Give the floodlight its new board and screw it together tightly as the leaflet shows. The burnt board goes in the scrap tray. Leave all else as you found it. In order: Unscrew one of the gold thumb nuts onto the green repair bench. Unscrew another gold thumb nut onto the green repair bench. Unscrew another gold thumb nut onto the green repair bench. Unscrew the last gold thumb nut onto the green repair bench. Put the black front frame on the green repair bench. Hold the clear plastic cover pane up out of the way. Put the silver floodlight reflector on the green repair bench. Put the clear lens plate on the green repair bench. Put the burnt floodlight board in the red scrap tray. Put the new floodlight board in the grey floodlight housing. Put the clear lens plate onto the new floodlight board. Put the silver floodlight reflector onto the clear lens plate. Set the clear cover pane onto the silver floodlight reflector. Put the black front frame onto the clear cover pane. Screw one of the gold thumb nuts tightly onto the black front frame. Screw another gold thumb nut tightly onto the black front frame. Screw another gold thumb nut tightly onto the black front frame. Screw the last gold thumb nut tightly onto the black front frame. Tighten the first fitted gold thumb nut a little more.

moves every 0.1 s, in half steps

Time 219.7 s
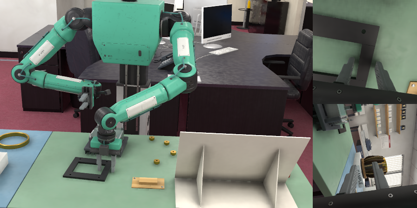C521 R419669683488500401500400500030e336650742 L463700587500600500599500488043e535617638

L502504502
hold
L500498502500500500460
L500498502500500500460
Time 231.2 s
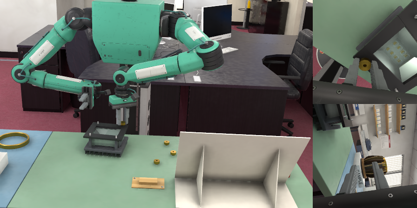C521 R419669683488500401500400500030e336650742 L472676650500600500407500462023e557592635

L506502501500620500500
L506502501500620500500
L506502499498620500500
L506502499498620500500e487470496
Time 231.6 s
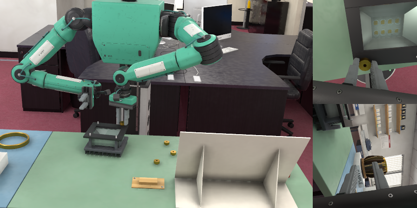C521 R419669683488500401500400500030e336650742 L472676650500600500413500549023e555586634

L506502499500620500500
L506502499500620500500
L506502499500612500500
L506502499498568500500
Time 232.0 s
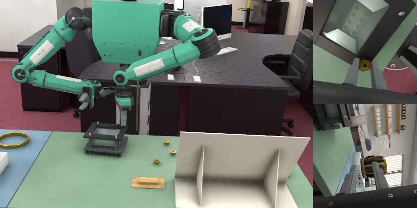C521 R419669683488500401500400500030e336650742 L472676650500600500481500598023e552580633

L506502499498526500500
hold
hold
L506502499500450498510e500508500
